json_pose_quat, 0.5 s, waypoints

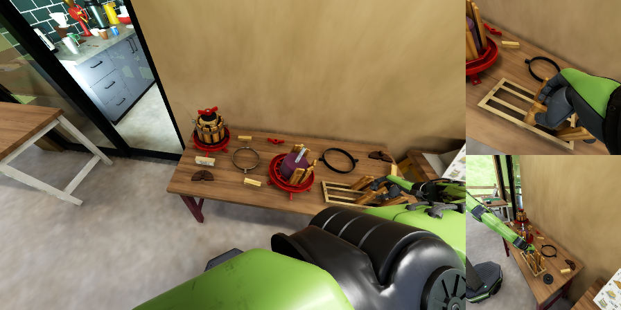R 134 -731 153, 4 20 -98, 84 -54 -8, 26, tips 15 26 124, 24 67 126, 7 68 126, -10 40 66. Base. Head -23 53. Camera 119 -30 801, 56 -24 -80, -39 -92 0
{"arm": {"position": [0.134, -0.731, 0.153], "rotation": [0.079, -0.874, -0.476, -0.064], "gripper": 0.026, "thumb": [0.015, 0.026, 0.124], "index": [0.024, 0.067, 0.126], "middle": [0.007, 0.068, 0.126], "ring": [-0.010, 0.040, 0.066]}, "base": [0.000, 0.000, 0.000], "head": [-0.400, 0.919]}

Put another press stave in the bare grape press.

{"arm": {"position": [0.134, -0.731, 0.139], "rotation": [0.078, -0.874, -0.475, -0.064], "index": [0.024, 0.068, 0.126], "ring": [-0.010, 0.041, 0.065]}, "head": [-0.399, 0.920]}
